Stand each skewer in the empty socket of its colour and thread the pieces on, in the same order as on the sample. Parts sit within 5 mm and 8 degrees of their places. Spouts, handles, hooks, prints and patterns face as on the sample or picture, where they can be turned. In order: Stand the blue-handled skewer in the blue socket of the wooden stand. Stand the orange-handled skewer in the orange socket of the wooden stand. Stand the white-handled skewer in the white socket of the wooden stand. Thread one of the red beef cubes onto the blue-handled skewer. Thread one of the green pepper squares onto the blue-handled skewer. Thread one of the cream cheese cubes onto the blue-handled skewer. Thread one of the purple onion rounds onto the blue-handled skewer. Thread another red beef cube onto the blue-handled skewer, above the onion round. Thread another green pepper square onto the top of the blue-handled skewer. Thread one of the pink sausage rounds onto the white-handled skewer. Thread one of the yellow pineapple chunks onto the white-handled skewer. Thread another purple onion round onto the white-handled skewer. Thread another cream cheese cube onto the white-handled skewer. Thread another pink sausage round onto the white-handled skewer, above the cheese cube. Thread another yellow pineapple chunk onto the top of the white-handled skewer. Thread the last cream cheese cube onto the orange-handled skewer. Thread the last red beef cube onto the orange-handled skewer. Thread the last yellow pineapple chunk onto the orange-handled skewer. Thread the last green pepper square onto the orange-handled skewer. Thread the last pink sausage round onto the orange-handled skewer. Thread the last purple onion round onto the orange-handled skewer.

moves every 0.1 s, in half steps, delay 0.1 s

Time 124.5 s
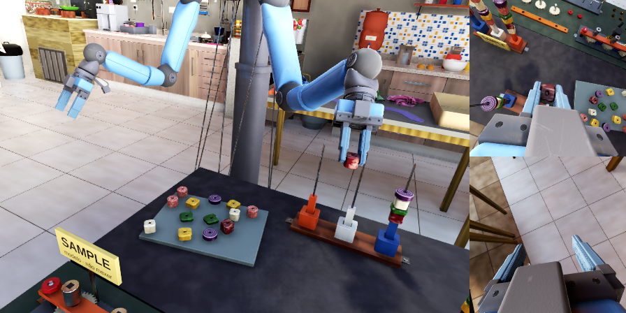C526 R356589503462582457425500566094e428567585 L570567393484578440403500526029e550560494

L594468508498516500500
L598480508498518500500
L596494508498516500500
L588500507498514500500
L567502505498510500500
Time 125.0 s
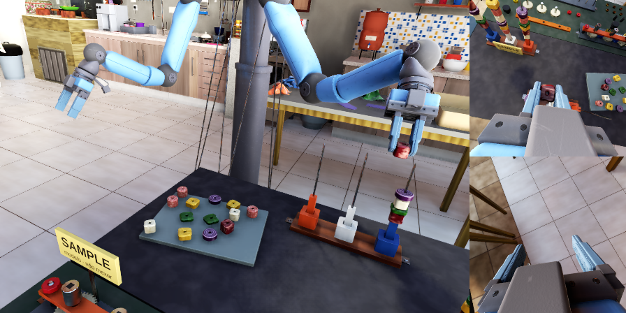C526 R356589503462582457425500566094e428567585 L595561395474577442409500540029e567550489

L545502504498508500500
L521502503
hold
hold
hold
